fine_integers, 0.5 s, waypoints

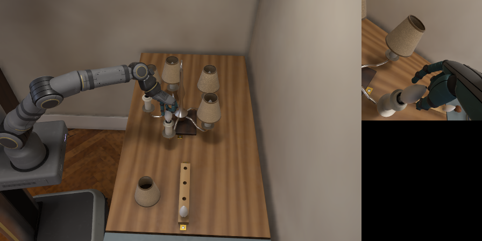R 630 48 235, 1 2 -100, 87 -49 0, 9, tips -3 24 104, 28 54 105, 5 38 59. Base. Camera 563 -802 1165, 9 65 -76, 99 -13 1
63039,4809,23509,-27005,-15839,-314,935,-345,2381,10446,2782,5377,10475,545,3775,5874,0,0,0

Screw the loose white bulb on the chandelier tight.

63039,4804,23510,-27005,-15837,-313,55,1007,3417,10336,2082,4177,10175,543,3773,5883,-14,-15,2
